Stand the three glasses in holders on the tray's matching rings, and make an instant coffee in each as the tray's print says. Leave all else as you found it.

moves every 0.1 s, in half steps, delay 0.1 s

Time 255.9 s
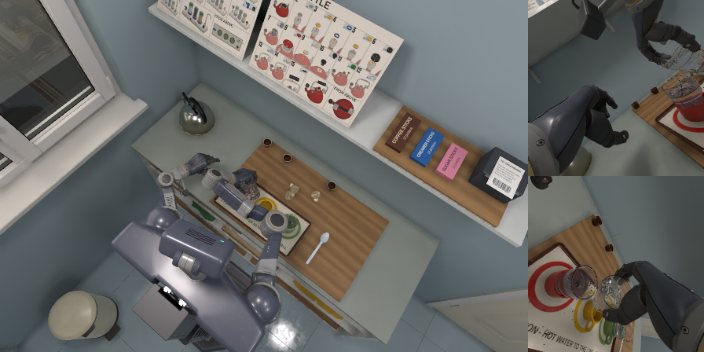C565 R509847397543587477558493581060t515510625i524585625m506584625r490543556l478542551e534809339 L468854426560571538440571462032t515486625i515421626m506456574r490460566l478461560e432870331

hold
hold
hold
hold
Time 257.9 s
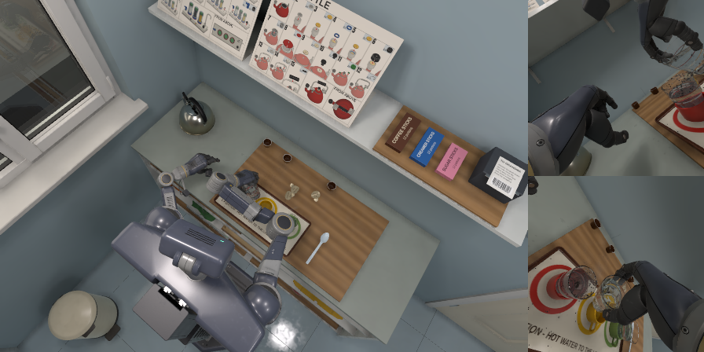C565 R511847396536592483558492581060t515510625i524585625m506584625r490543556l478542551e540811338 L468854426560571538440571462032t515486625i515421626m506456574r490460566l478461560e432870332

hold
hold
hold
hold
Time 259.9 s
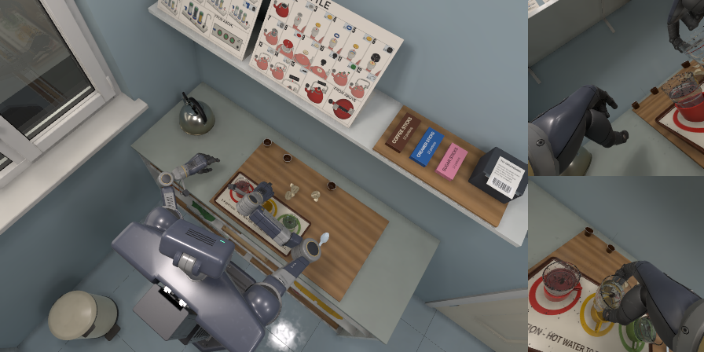C565 R524848386500599511561492579060t515510625i524585625m506584625r490543556l478542551e567827316 L468854426560571538440571462032t515486625i515421626m506456574r490460566l478461560e432869332

R522506482505500507500e520518463
R519504485504500506500
R515502487505500504500
R512500490505500504500
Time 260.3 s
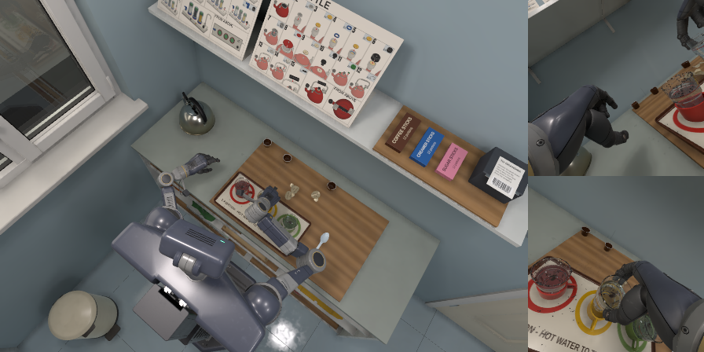C565 R529850382494599515561492579060t515510625i524585625m506584625r490543556l478542551e572831308 L468854425560571538440571462032t515486625i515421626m506456574r490460566l478461560e432869332

R509500491
hold
R500498496
hold
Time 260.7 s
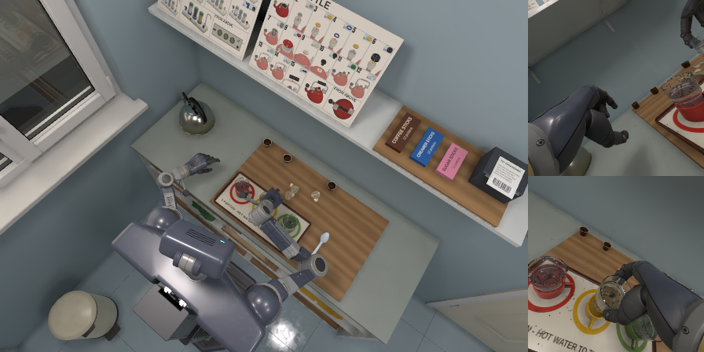C565 R531850381492598517562492578060t515510625i524585625m506584625r490543556l478542551e573833304 L468854425560571538440571462032t515486625i515421626m506456574r490460566l478461560e432869332

hold
hold
hold
hold
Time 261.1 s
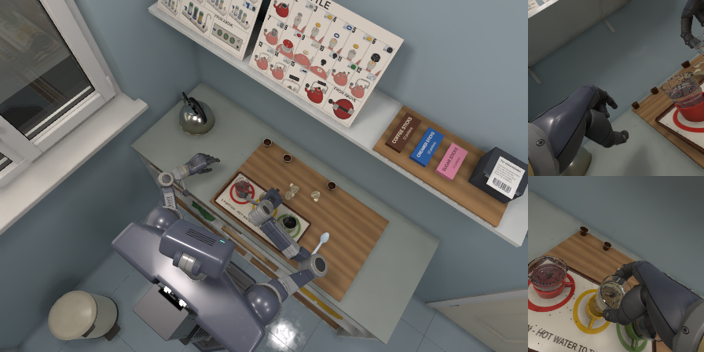C565 R531850381492598517562492578060t515510625i524585625m506584625r490543556l478542551e573833304 L468854425560571538440571462032t515486625i515421626m506456574r490460566l478461560e432869331

hold
hold
R500508500
R500520500
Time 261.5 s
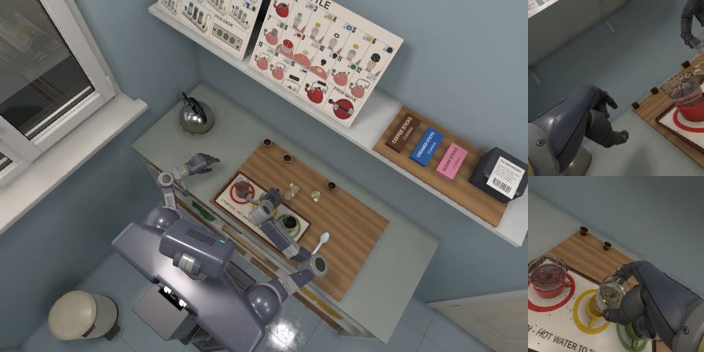C565 R531850381492598517562492578060t515510625i524585625m506584625r490543556l478542551e573833304 L468854425560571538440571462032t515486625i515421626m506456574r490460566l478461560e432869331

R498528499
R499530497
R499528497e502510487
R499524497
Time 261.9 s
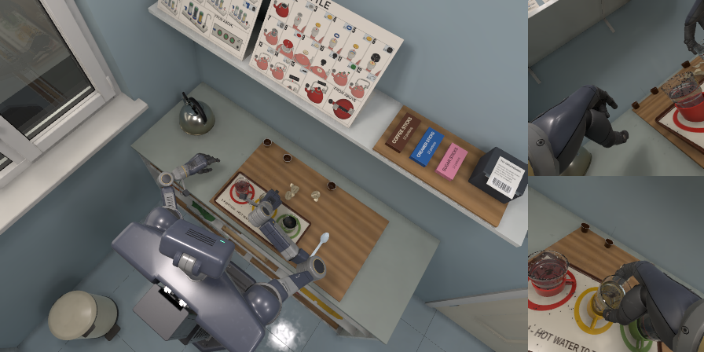C565 R530856381492598517561492578060t515510625i524585625m506584625r490543556l478542551e573836302 L468854426560571538440571462032t515486625i515421626m506456574r490460566l478461560e432869332

R499518497
R501514498
R501512498
R501508498
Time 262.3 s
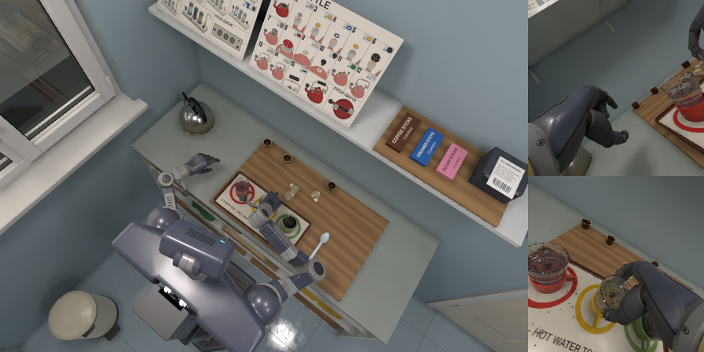C565 R530861381492598517562492578060t515510625i524585625m506584625r490543556l478542551e572838300 L468854425560571538440571462032t515486625i515421626m506456574r490460566l478461560e432870332

hold
R499498497
hold
hold
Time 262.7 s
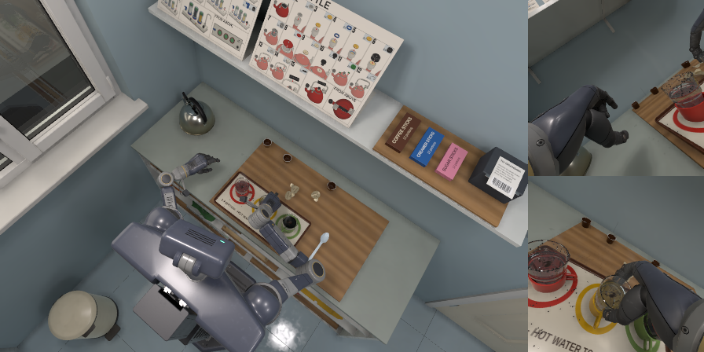C565 R530863382492598517562492578060t515510625i524585625m506584625r490543556l478542551e572839299 L468854425560571538440571462032t515486625i515421626m506456574r490460566l478461560e432870332

hold
R499500497t502534493i498484499m500482496
Rt501518499i499494501m500493499r500500503l501498502
Rt500495501i499507501m500508500r501497505l501497504
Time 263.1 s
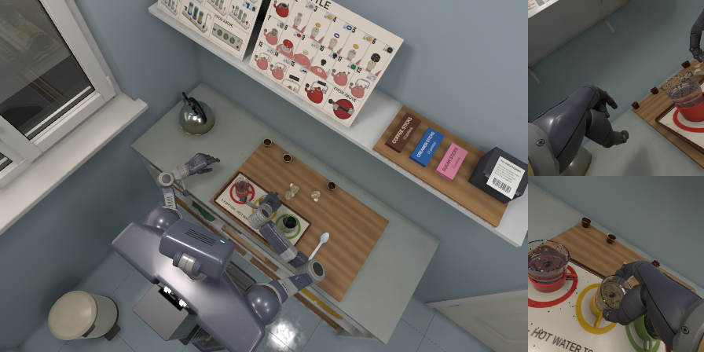C565 R530863382492598517562492578060t515510625i524585625m506584625r490543556l478542551e572839299 L468854425560571538440571462032t515486625i515421626m506456574r490460566l478461560e432870332

Rt500484500i500514500m500515500r500499507l501498507
R501500498t500482499i500515499m501516500r500499504
Rr500500502l500500504
Rt500495499i500503499m500503499r500500502
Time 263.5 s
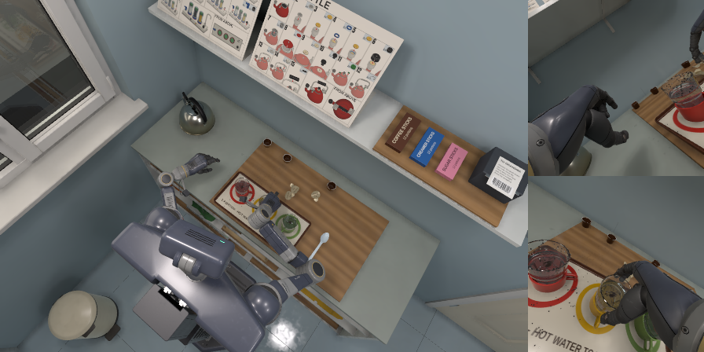C565 R530863382492598517562492578086t515497625i524598626m506598626r490541562l479539557e572839299 L468854425560571538440571462032t515486625i515421626m506456574r490460566l478461560e432870332

Rt500499500m500499500
R499488497t500501500i500499500r500500502l501500501
R499466497r500500502
R499446497e507474521
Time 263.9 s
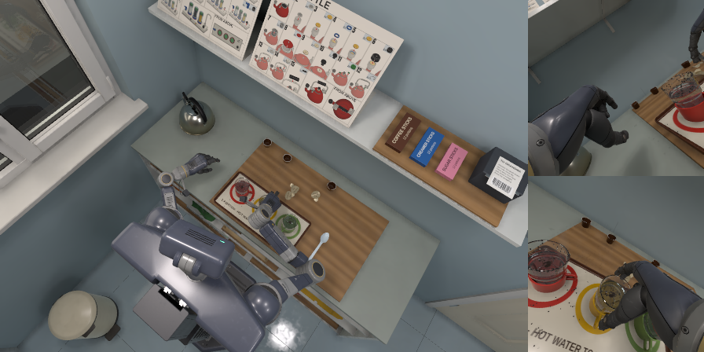C565 R530862382492598517562492578093t515492624i524601625m506600625r490541564l478539559e572838299 L468854425560571538440571462032t515486625i515421626m506456574r490460566l478461560e432870332

R499438497r500499501e507468526
R499440497501500503500e505472522
R499452497e505478518
R501468498500500500500
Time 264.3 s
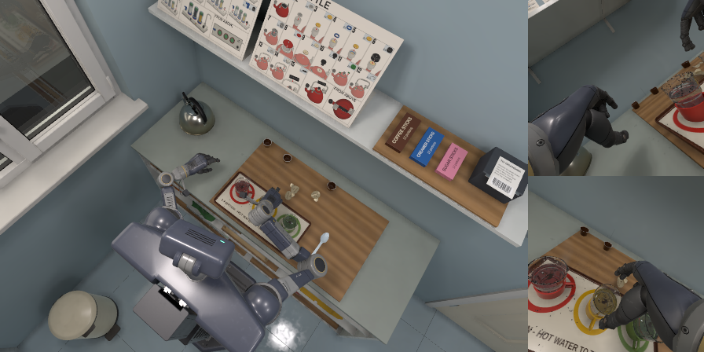C565 R530850381491598517562492578092t515493624i524601625m506600625r490540566l479539560e573832304 L468854426560571538440571462032t515486625i515421626m506456574r490460566l478461560e432870332

R501484498
hold
hold
hold
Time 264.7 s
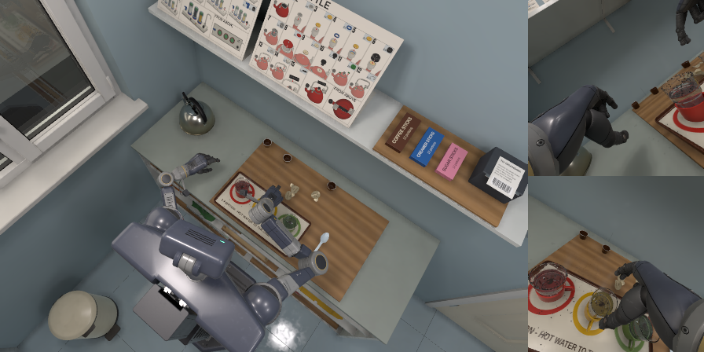C565 R530845382491598517562492578092t515493624i524601625m506600625r490540566l479539560e574830306 L468854425560571538440571462032t515486625i515421626m506456574r490460566l478461560e432870332

hold
hold
R499500497
hold
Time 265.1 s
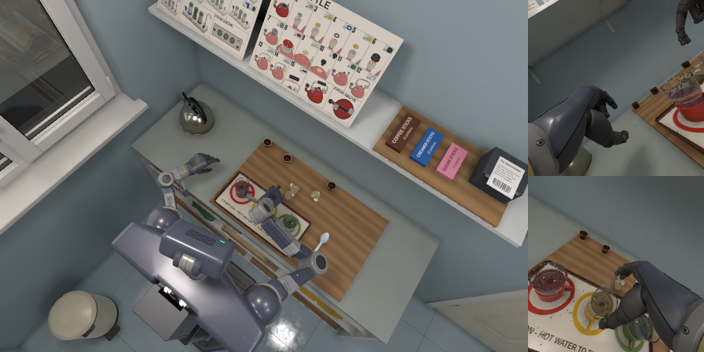C565 R531845382491598517562492578092t515493624i524601625m506600625r490540566l479539560e574830306 L468854425560571538440571462032t515486625i515421626m506456574r490460566l478461560e432870332

R499500497
hold
hold
hold
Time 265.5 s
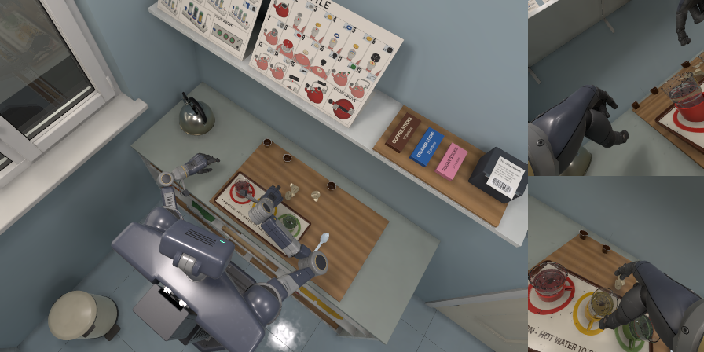C565 R530846382491598517562492578092t515493624i524601625m506600625r490540566l479539560e574830306 L468854425560571538440571462032t515486625i515421626m506456574r490460566l478461560e432870332

hold
hold
hold
hold
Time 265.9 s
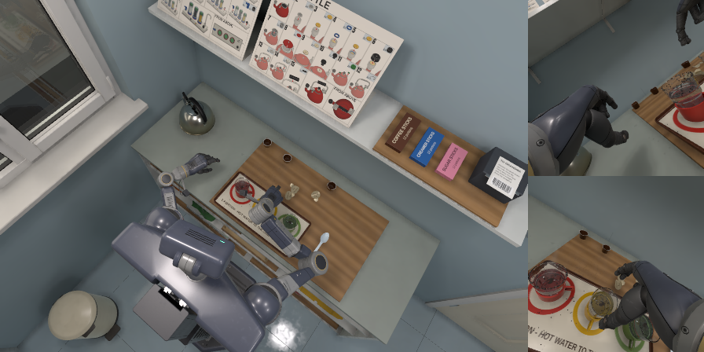C565 R530846382491598517562492578092t515493624i524601625m506600625r490540566l479539560e574830306 L468854425560571538440571462032t515486625i515421626m506456574r490460566l478461560e432870332

hold
hold
hold
hold
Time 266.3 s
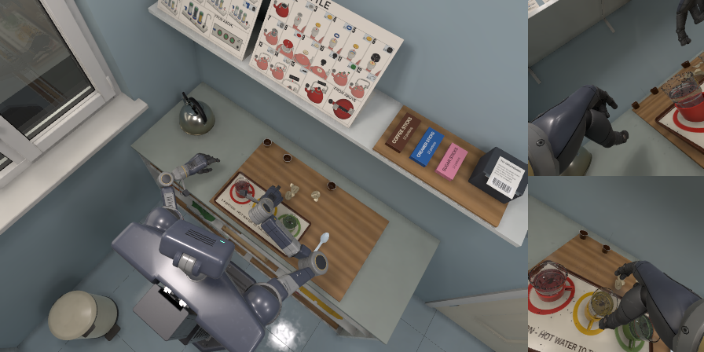C565 R530846382491598517562492578092t515493624i524601625m506600625r490540566l479539560e574830306 L468854425560571538440571462032t515486625i515421626m506456574r490460566l478461560e432870332

hold
hold
hold
hold
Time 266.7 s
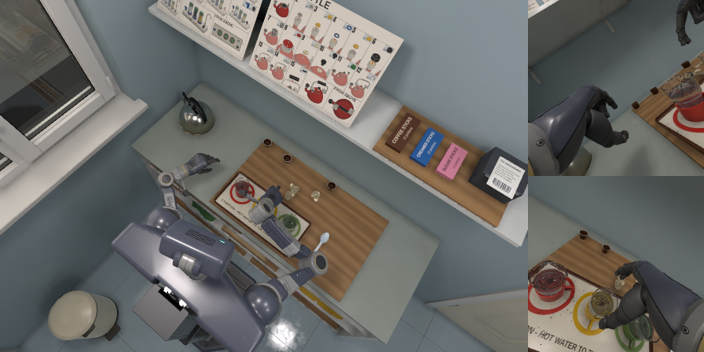C565 R530846382491598517562492578092t515493624i524601625m506600625r490540566l479539560e574830306 L468854425560571538440571462032t515486625i515421626m506456574r490460566l478461560e432870332

hold
hold
hold
hold
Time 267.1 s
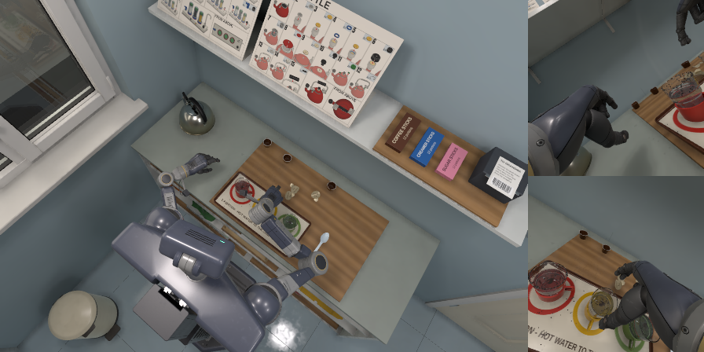C565 R530846382491598517562492578092t515493624i524601625m506600625r490540566l479539560e574830306 L468854425560571538440571462032t515486625i515421626m506456574r490460566l478461560e432870332

hold
hold
hold
hold
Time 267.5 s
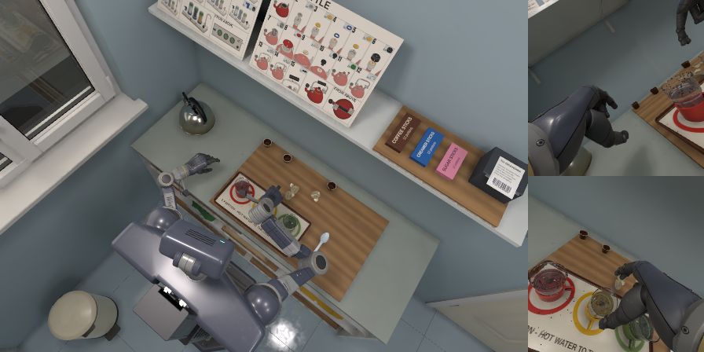C565 R530846382491598517562492578092t515493624i524601625m506600625r490540566l479539560e574830306 L468854425560571538440571462032t515486625i515421626m506456574r490460566l478461560e432870332

hold
hold
hold
hold
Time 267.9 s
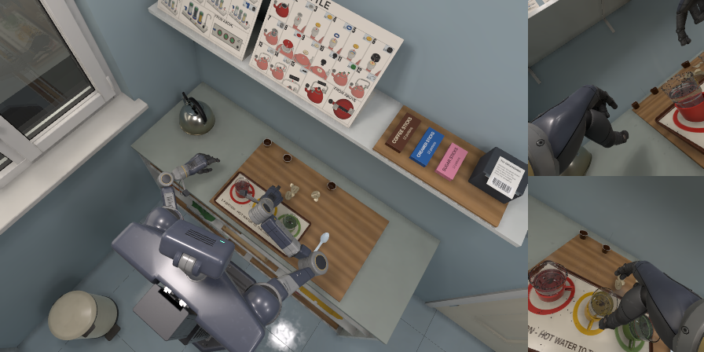C565 R530846382491598517562492578092t515493624i524601625m506600625r490540566l479539560e574830306 L468854425560571538440571462032t515486625i515421626m506456574r490460566l478461560e432870332

hold
hold
hold
hold
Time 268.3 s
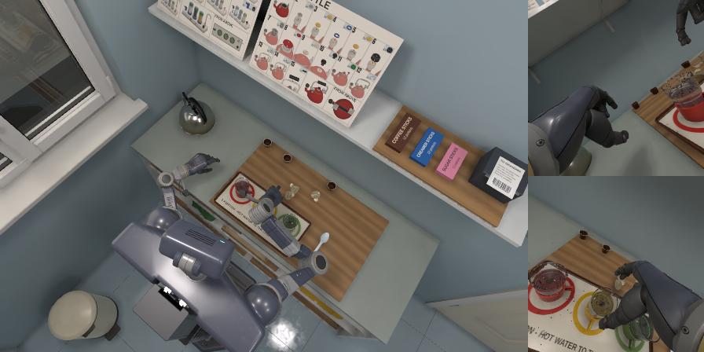C565 R530846382491598517562492578092t515493624i524601625m506600625r490540566l479539560e574830306 L468854425560571538440571462032t515486625i515421626m506456574r490460566l478461560e432870332

hold
hold
hold
hold
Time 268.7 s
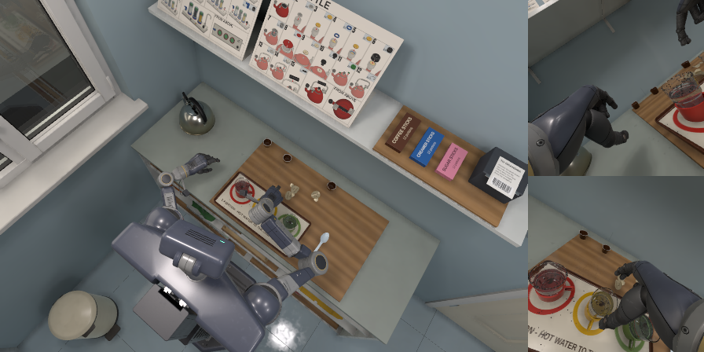C565 R530846382491598517562492578092t515493624i524601625m506600625r490540566l479539560e574830306 L468854425560571538440571462032t515486625i515421626m506456574r490460566l478461560e432870332

hold
hold
hold
hold
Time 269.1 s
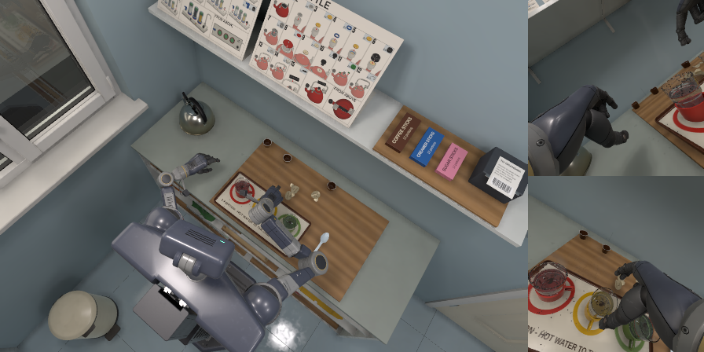C565 R530846382491598517562492578092t515493624i524601625m506600625r490540566l479539560e574830306 L468854425560571538440571462032t515486625i515421626m506456574r490460566l478461560e432870332

hold
hold
hold
hold
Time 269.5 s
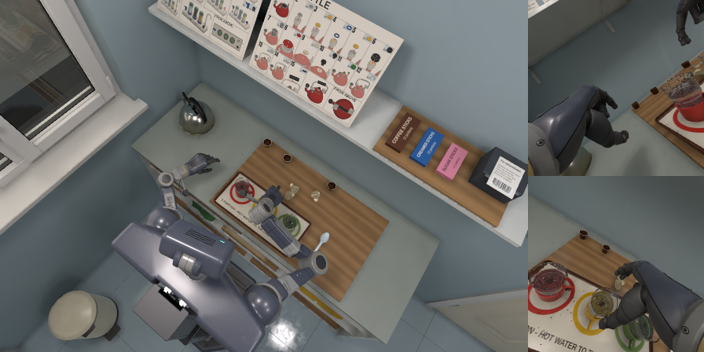C565 R530846382491598517562492578092t515493624i524601625m506600625r490540566l479539560e574830306 L468854425560571538440571462032t515486625i515421626m506456574r490460566l478461560e432870332

hold
Ri499501500m500495500
Rt500498500i496502500m498476494
Rt500496499i493504499m498452476
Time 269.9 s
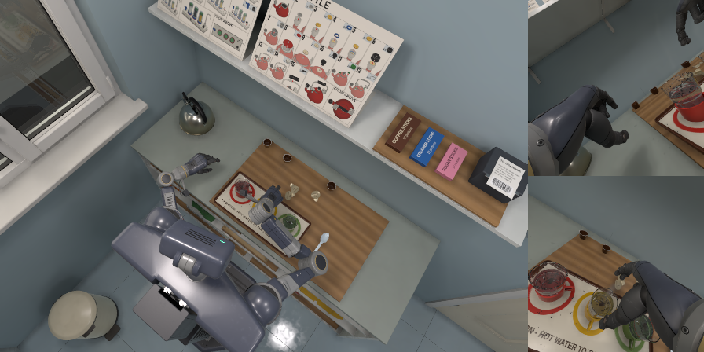C565 R530846382491598517562492578092t515493624i524601625m506599626r490540566l479539560e574830306 L468854425560571538440571462032t515486625i515421626m506456574r490460566l478461560e432870332

Rt500495499i493504499m500452460
Rm502470456
Rm502489471
hold
